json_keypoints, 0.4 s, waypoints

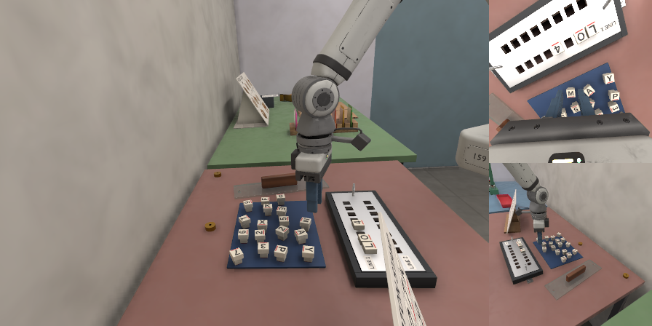R 606 -76 82, 0 0 -100, 71 70 0, 28. Base. Camera 894 394 397, -27 -89 -37, -94 32 -9
{"arm": {"points": [605.8, -75.4, 201.7, 588.5, -92.7, 81.7, 622.9, -58.7, 81.6]}, "base": [0.0, 0.0, 0.000]}

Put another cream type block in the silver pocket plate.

{"arm": {"points": [701.8, -138.0, 199.1, 679.2, -145.6, 79.0, 725.1, -130.6, 79.1]}, "base": [-0.2, 0.0, -0.001]}
